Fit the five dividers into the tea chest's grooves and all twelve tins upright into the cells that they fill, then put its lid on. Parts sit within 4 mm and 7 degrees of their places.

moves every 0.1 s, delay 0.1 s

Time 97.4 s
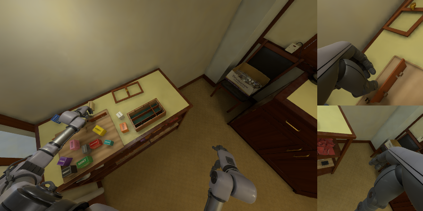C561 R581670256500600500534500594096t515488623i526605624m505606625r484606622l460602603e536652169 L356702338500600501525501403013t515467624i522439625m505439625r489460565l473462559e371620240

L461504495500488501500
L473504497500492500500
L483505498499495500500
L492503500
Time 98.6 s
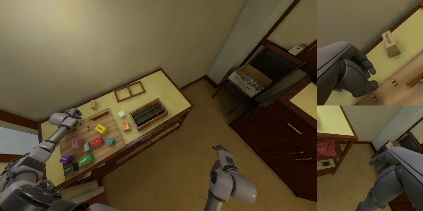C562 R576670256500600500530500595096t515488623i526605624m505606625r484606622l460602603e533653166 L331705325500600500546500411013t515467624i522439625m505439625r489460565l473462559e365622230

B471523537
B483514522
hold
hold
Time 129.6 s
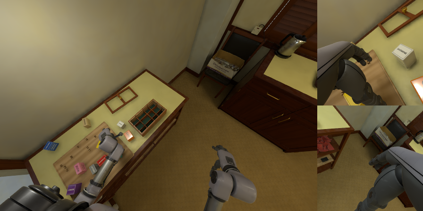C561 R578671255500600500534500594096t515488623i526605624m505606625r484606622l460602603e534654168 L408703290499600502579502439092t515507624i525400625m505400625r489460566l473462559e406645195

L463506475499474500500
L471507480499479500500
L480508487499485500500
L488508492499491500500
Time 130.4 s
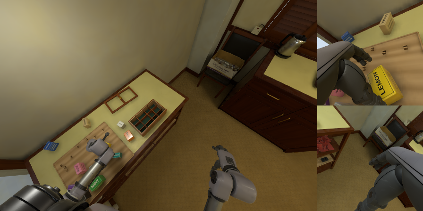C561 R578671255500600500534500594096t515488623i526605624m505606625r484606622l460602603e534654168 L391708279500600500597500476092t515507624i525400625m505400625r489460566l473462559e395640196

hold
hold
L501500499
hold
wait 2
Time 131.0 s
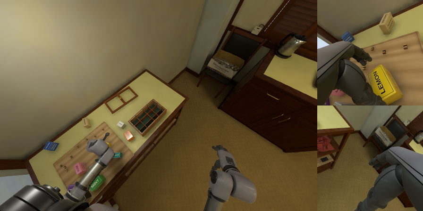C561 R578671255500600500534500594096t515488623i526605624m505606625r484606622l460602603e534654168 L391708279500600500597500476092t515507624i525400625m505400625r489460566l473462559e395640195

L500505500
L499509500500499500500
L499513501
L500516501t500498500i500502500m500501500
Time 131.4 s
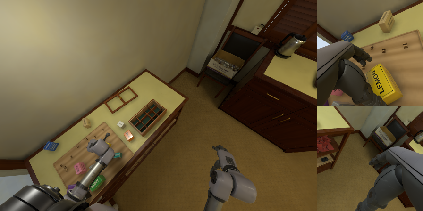C561 R578671255500600500534500594096t515488623i526605624m505606625r484606622l460602603e534654168 L391710279500600500597500477092t515507624i525400625m505400625r489460566l473462559e396641196

L501515500t500494500i500505500m500505500
L500511499
L499507500t500495500i500505500m500505500
L500504500t500495500i500505500m500505500
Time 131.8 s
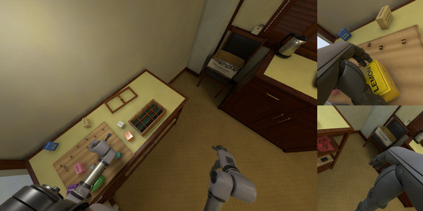C561 R578671255500600500534500594096t515488623i526605624m505606625r484606622l460602603e534654168 L391716279500600500597500477082t515501624i525405625m505404625r489460566l473462559e399643196

Lt500495500i500505500m500505500
L500500500t500498500i500501500m500505500
Lt500495501i500502501m500501500
Lt500488501i500505501m500504500r500500497l500500498
Lt501481501i499509501m500507500
Lt501480500m500508499r500500497l500500497
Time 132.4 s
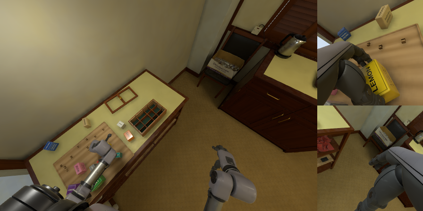C561 R578671255500600500534500594096t515488623i526605624m505606625r484606622l460602603e534654168 L391717279500600500597500477076t515499625i525408626m505407625r489459565l473462558e400643196

L500499500i499509500r500500497
L500490500t501482500r500500497l500500498
L500479501m500509500l500500498
L501466502500502500500r500500497l500500498
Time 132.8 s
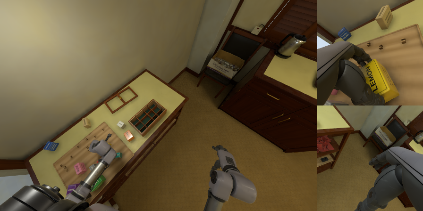C561 R578671255500600500534500594096t515488623i526605624m505606625r484606622l460602603e534654168 L391715279500600500597500477075t515498625i525408626m505407625r489459562l473462556e399642196

L506457504500505500500
L518456512500513500500r500499497l500499498
L530463520499522500500
L539476526500528500500
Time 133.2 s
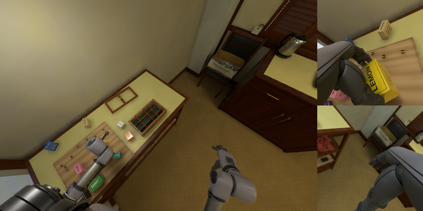C561 R578671255500600500534500594096t515488623i526605624m505606625r484606622l460602603e534654168 L395698281500600501595500468075t515498625i525408625m505408626r488459558l473462554e394639195

L541488528500531500500t502482500r500499498l500499498
L543494528500532500500
L543495529501532500500
L543496529501532500500
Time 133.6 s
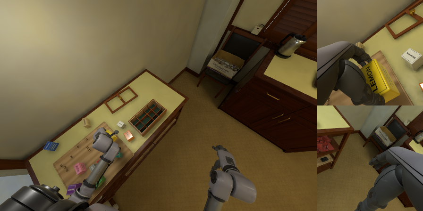C561 R578671255500600500534500594096t515488623i526605624m505606625r484606622l460602603e533654168 L414691294499600500567500426075t515498625i525408625m505408626r488458556l472461551e411648198

L542498529500532499500
L543500530500533499500
L543500529501532499500
L543501528500532499500
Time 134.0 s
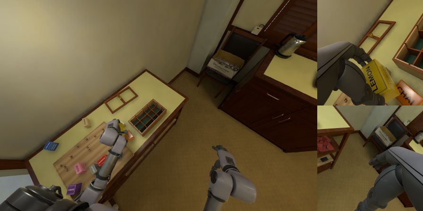C561 R578671255500600500534500594096t515488623i526605624m505606625r484606622l460602603e533654168 L430690305499600500531500405075t515498625i525408625m505408626r488458556l472461551e419652203

L543503529500532499500
L542504529500532499500
L542505528500531499500
L542505528500531499500
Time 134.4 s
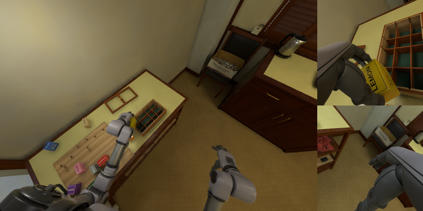C561 R578671255500600500534500594096t515488623i526605624m505606625r484606622l460602603e533654168 L451691319499600500478500403075t515498625i525408625m505408626r488458556l472461551e430656219

L541505527500530499500
L534506523500525499500
L527508518500521499500
L519509512500514499500
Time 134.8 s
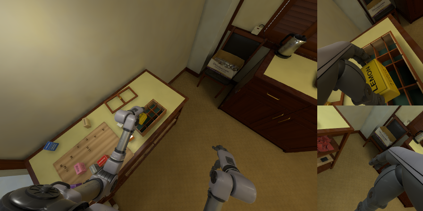C561 R578671255500600500534500594096t515488623i526605624m505606625r484606622l460602603e533654168 L465693329499600501444500417075t515498625i525408625m505408626r488458556l472461551e436656231

L511509507500508499500
L505507503
hold
hold
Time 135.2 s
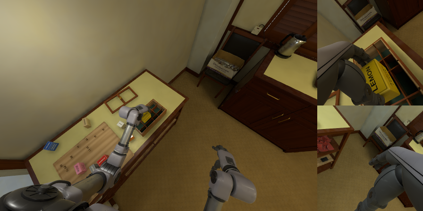C561 R578671255500600500534500594096t515488623i526605624m505606625r484606622l460602603e534654168 L471697333500600500432500426075t515498625i525408625m505408626r488458556l472461551e438655237

Lt500482500r500499500l500499500
hold
L499500500
L498502500501501501500
L499503500
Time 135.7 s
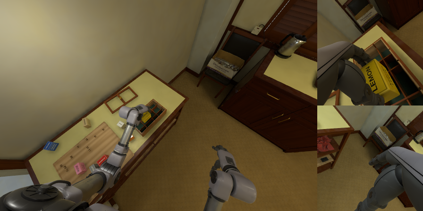C561 R578671255500600500534500594096t515488623i526605624m505606625r484606622l460602603e534654168 L471697333500600500432501426075t514498625i525408625m505408626r488457556l472460551e438655237

L500504500
L500507500
L500510500
L500511499
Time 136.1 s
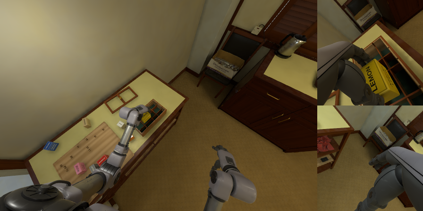C561 R578671255500600500534500594096t515488623i526605624m505606625r484606622l460602603e534654168 L471700333500600501432501427075t514498625i525408625m505408626r488457556l472460551e438655237

L500510500
L500510500
L500508501
L500507500t502482500
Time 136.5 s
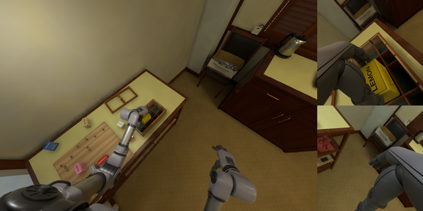C561 R578671255500600500534500594096t515488623i526605624m505606625r484606622l460602603e534654168 L471704332500600501432501427075t514498625i525408625m505408626r488457556l472460551e438655237

L500505500
L500503500
hold
hold
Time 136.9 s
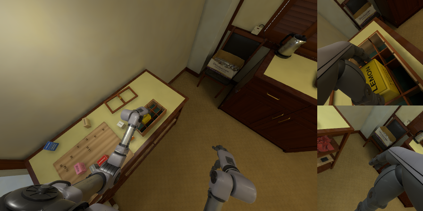C561 R578671255500600500534500594096t515488623i526605624m505606625r484606622l460602603e534654168 L471706332500600501432501427075t515498625i525408625m505408626r488457556l472460551e438655237

hold
L500505500
L500511500
L500515500
L500517500
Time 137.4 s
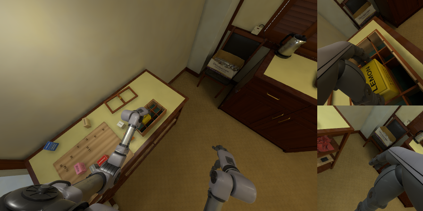C561 R578671255500600500534500594096t515488623i526605624m505606625r484606622l460602603e534654168 L471709332500600501432501427075t515498625i525408625m505408626r488457556l472460551e438655237

L500516500
L500513500t501487500i500507500m500506499
L500508500t500496500i500502500m500502500
L500505500t500501500i500499500m500499500
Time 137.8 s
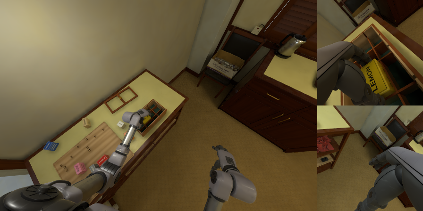C561 R578671255500600500534500594096t515488623i526605624m505606625r484606622l460602603e534654168 L471716333500600501432501427075t515498625i525408625m505408625r488457556l472460551e439655238

L500502500
L500501500i500499500m500499500
Lt500500501i500499500m500499500
L500501500t500502500i500498500m500497500
Lt500502500i500498500
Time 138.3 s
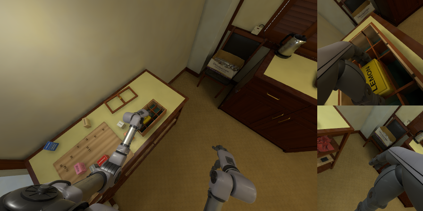C561 R578671255500600500534500594096t515488623i526605624m505606625r484606622l460602603e534654168 L471717333500600501432501427080t515501625i525405625m505405626r488457556l472460551e439655238

Li500498500r500501501l500500501
L500498500t500501500r500502505l500501504
L498489500t500501500r500503506l501502505
L495478499500499501500t500503500i500498500m500498500r500502507l501502506
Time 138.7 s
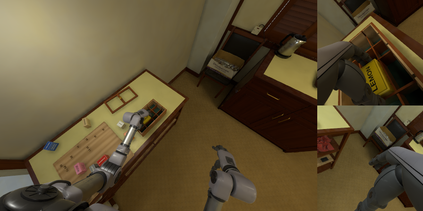C561 R578671255500600500534500594096t515488623i526605624m505606625r484606622l460602603e534654168 L471715333500600501432501427084t515502625i525404625m505403626r488459560l473461554e438655238

L484469499500495501500t500504500i500496500m500496500r500501505
L471467499500492500500r500500504l500501503
L453474498500488499500
L440486497500484499500l500500501
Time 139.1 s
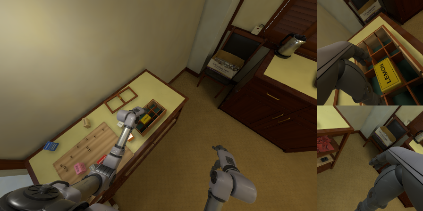C561 R578671255500600500534500594096t515488623i526605624m505606625r484606622l460602603e534654168 L462703332499600502438501421092t514506625i525400625m505400626r489460565l473463559e433655235

L433492496499482500500
L435494497499482500500
L435496498500482500500
L433497497500482500500
